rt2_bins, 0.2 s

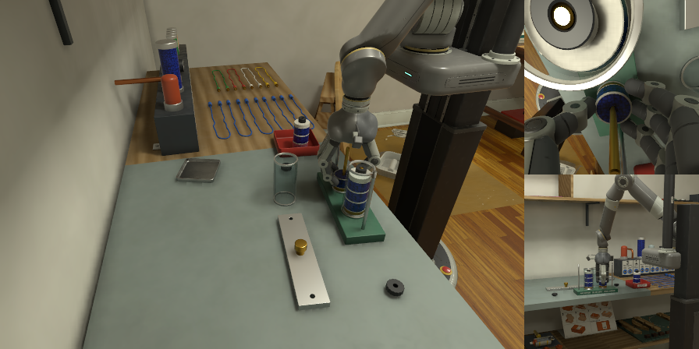R 418 270 74, 0 0 -100, 92 -39 0, 42, tips 0 -31 176, 30 25 177, 0 34 179, -30 24 177. Base. Camera 781 907 548, -19 -81 -56, -97 23 -1

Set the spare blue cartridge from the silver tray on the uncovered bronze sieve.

0 128 128 128 128 128 128 209 128 127 129 128 128 128 128 129 128 128 128 128 128 128 128
